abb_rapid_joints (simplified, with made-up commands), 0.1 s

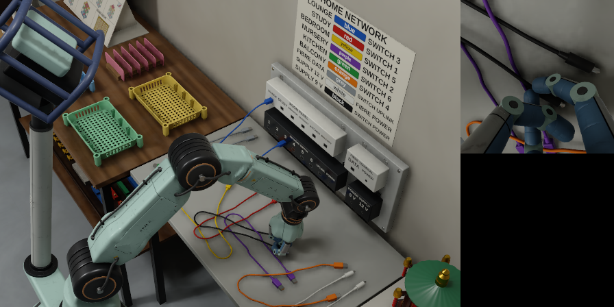R joints 14 28 93 13 59 33, 466 -85 15, -13 18 -97, 56 -80 -22, 14, tips 0 29 102, 9 -2 142, -6 -3 139. Torso joints 114. Base. Camera -269 -919 1465, 40 59 -70, 83 -56 1
MoveAbsJ [14.3,27.5,92.8,13.1,58.7,32.5], v10, fine, tool0;
g_MoveTo 13.7;
Set_thumb [0.0,28.6,101.8];
Set_index [8.5,-2.0,142.0];
Set_middle [-6.3,-3.4,139.3];
Set_torso [114.0];
Set_base [0.0,0.0,0.0];

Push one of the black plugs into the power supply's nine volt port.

MoveAbsJ [14.4,27.1,92.6,13.0,59.3,32.6], v20, fine, tool0;
g_MoveTo 16.1;
Set_thumb [0.0,28.5,102.2];
Set_index [-6.8,-2.5,133.8];
Set_middle [11.9,-4.9,126.2];
Set_base [0.2,0.0,0.0];
